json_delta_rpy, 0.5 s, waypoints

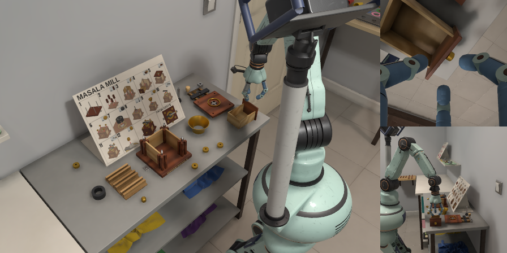R 346 -229 114, 0 0 -100, 2 -100 0, 42, tips 0 -29 147, 25 15 146, -25 14 146. Base. Camera -310 814 1049, 51 -52 -68, -70 -71 2

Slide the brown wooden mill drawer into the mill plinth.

{"arm": {"position": {"x": -1.7, "y": -2.0, "z": -15.7}, "rotation": {"roll": -0.4, "pitch": 0.4, "yaw": -5.4}, "grip": 0.29, "thumb": {"thumb_x": 0.0, "thumb_y": 2.5, "thumb_z": 0.0}, "index": {"index_x": -1.9, "index_y": -1.0, "index_z": 0.0}, "middle": {"middle_x": 1.9, "middle_y": -1.0, "middle_z": 0.0}}}
